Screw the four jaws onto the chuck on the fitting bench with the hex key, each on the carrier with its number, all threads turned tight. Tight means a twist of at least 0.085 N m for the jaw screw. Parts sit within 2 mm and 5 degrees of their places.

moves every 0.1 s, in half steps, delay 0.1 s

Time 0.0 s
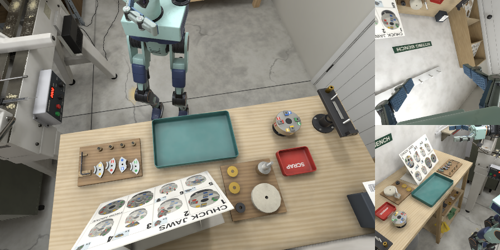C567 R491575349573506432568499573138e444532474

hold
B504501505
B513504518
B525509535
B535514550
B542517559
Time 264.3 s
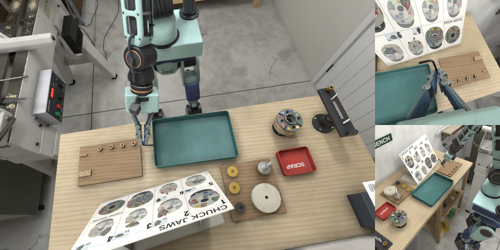C567 R452663308486585450404477487004e469534396

R370522488514510522500
R372526489516510522500
R373526491516510520500
R385524491513508516500
R402520494512506512500
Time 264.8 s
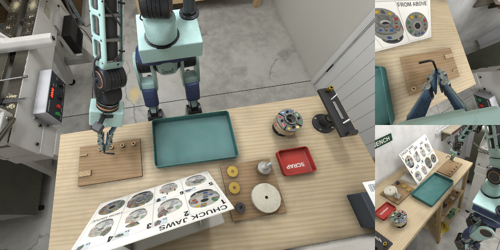C567 R413671305465587465409459491004e458542378

R424516495510506509500
R449512497505504507500
R475506498
R493500497500500502500
hold
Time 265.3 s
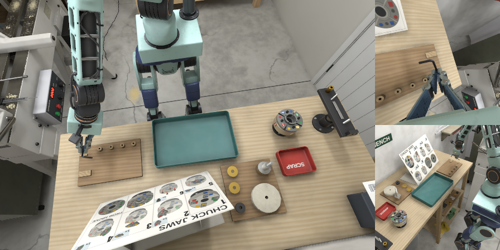C567 R398675305459587472411455491004e453546373

hold
B500499500
B500495500
B500487500
R498500500 B500479500
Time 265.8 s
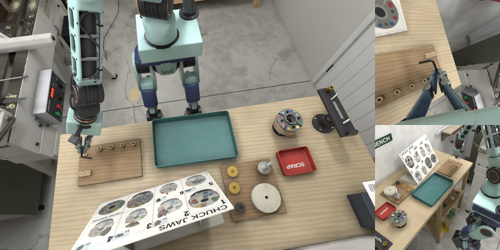C567 R398674304458587472411454491004e452546373

B501475500
B501476500
B500482500
B500492500
hold
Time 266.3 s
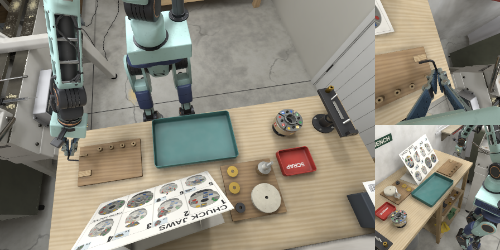C567 R385675302459587472411455491004e440546371

hold
hold
hold
hold
hold
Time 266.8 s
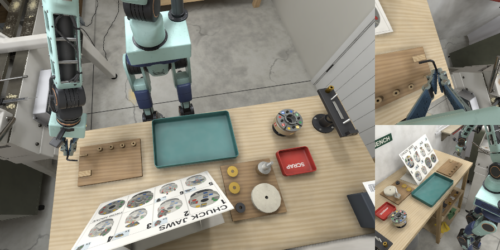C567 R386674302458587472411455491004e440546371

R499502496506502499500
R499502494516504497500
R500504490529506493500
R502504486540508487500
R505510483549510479500
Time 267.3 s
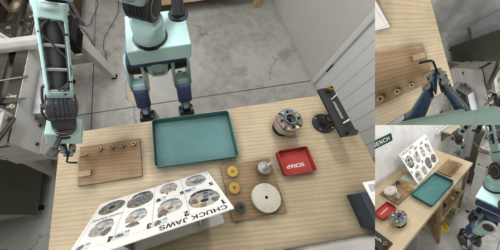C567 R386675301461591488410459487004e434549369

R505518483553510477500
R505522483551510477500
R506522487549510477500
R504518489543508480500
R503518491536506486500
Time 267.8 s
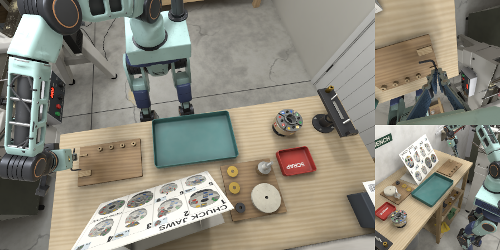C567 R388679296484592535402489483004e421574350

R503522495527504491500
R504532497519504495500
R502536500510502498500
R500536500504500499500
R498520500
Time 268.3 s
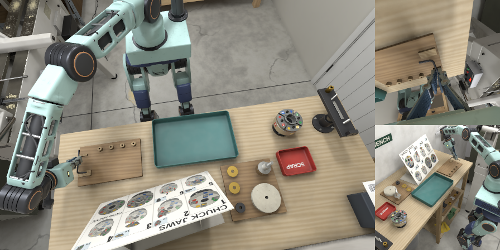C567 R388686295492585552401501485004e419602339

R498508498
hold
R500500500
R500500500
R500506502501500496500
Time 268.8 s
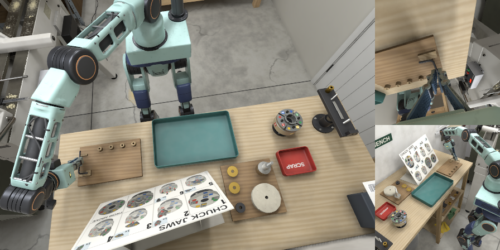C567 R388688295492585552401500485004e419605338

R498514502503500491500
R498518500503500491500
R498516500501500494500
R500514502
R500514502500500498518
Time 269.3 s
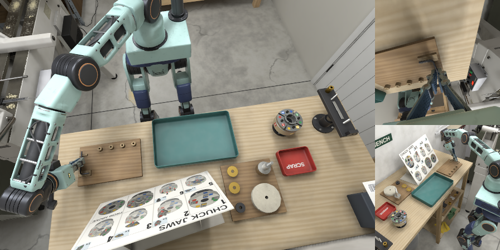C567 R388692295497584553401506485004e418611338

hold
hold
hold
hold
hold
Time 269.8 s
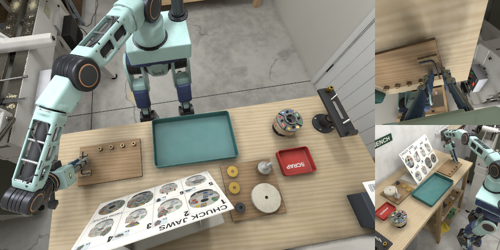C567 R388693295498585553401507485024e418612338

R500482498
R500462498500500500536
R498450498494500501500
R496454501486498502500
R494460503477496506500
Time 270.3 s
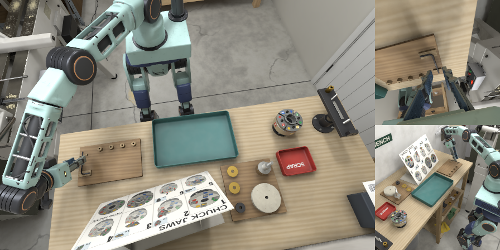C567 R388685295497586551401506484038e418606339

R494470503469496507500e487372553
R493472505463496508500
R493472507459496509500
R496470511453496512500
R498470514449496513500
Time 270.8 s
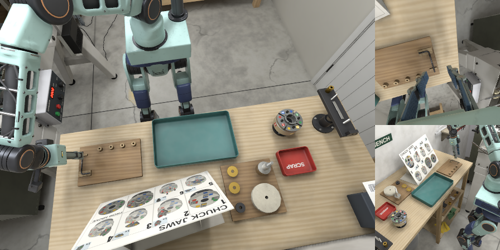C567 R386677296487597520402491481060e416572354

R499468516445496511500
R501468516445494509500
R503472518451494508500
R503474516456496505500
R502478514466496504500
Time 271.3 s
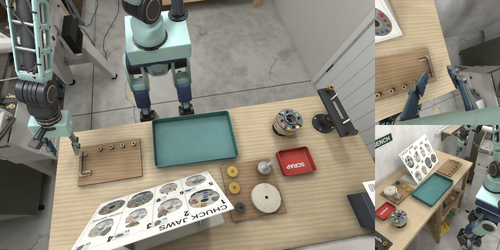C567 R386668301476591467405471488060e426543382

R502484510476496502500
R501492504486498500500
hold
hold
hold
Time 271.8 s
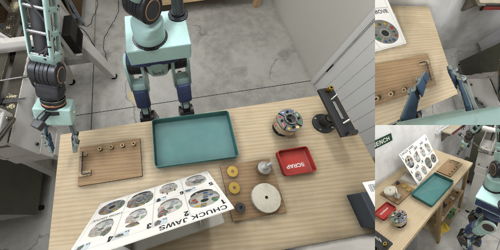C567 R386665303475586456406468490060e428541387

hold
hold
hold
hold
hold
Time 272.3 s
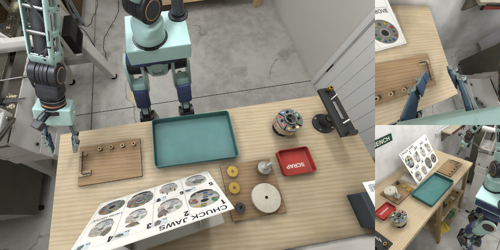C567 R386666303475587456406468490060e428541387

hold
hold
hold
hold
hold
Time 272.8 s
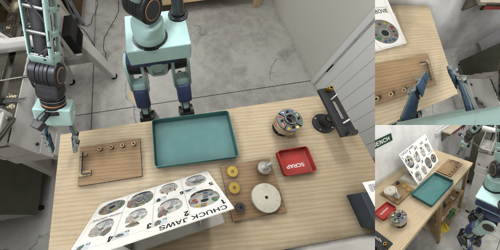C567 R386666303475587456406468490060e428541387

done
